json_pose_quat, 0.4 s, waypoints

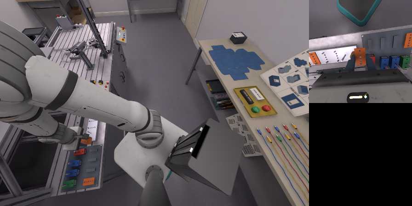R 353 251 91, 0 1 -100, -64 77 1, 31. Base. Camera -39 96 734, 28 -40 -87, -82 -57 0
{"arm": {"position": [0.353, 0.251, 0.091], "rotation": [0.001, -0.342, 0.940, 0.003], "gripper": 0.031}, "base": [0.000, 0.000, 0.000]}

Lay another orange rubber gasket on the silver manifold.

{"arm": {"position": [0.452, 0.157, 0.085], "rotation": [0.001, -0.363, 0.932, -0.002], "gripper": 0.000}}
